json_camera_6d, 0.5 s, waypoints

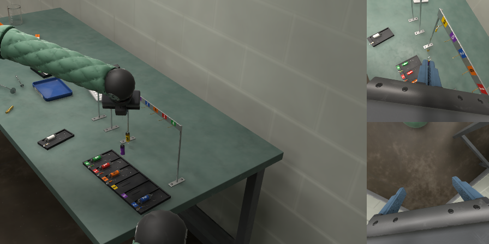R -52 365 881, -7 84 54, 1 -54 84, 110. L -192 -36 1473, -7 32 94, 100 3 7, 3. Camera 998, 7 -84 -54
{"right": {"position": [-0.052, 0.365, 0.881], "rotation": [-0.997, -0.066, -0.030, 0.011, -0.538, 0.843], "gripper": 0.110}, "left": {"position": [-0.192, -0.036, 1.473], "rotation": [0.006, -0.946, 0.325, 0.997, 0.030, 0.068], "gripper": 0.003}}

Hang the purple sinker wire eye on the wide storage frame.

{"right": {"position": [-0.052, 0.365, 0.881], "rotation": [-0.997, -0.066, -0.030, 0.010, -0.537, 0.843], "gripper": 0.110}, "left": {"position": [-0.190, -0.060, 1.516], "rotation": [0.363, -0.918, -0.156, 0.761, 0.389, -0.519], "gripper": 0.005}}
